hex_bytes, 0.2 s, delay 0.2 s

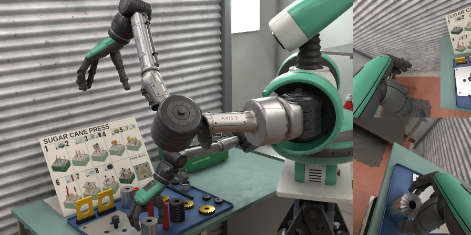R -114 673 1216, 0 100 0, -91 0 -41, 60, tips 15 9 125, 24 84 125, 6 84 125, -10 40 66, -21 39 60. L -195 213 1127, 0 100 0, 95 0 -33, 96, tips 15 12 123, 21 -106 124, 4 -106 125, -13 -107 122, -28 -104 102. Base. Camera 739, -1 26 96, 100 4 0

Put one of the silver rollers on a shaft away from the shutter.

80080080080080080080B80181C8008007DC8008007DD800800800800800800800800800800800800800000800800800800800800800800800800800800800800800800800800
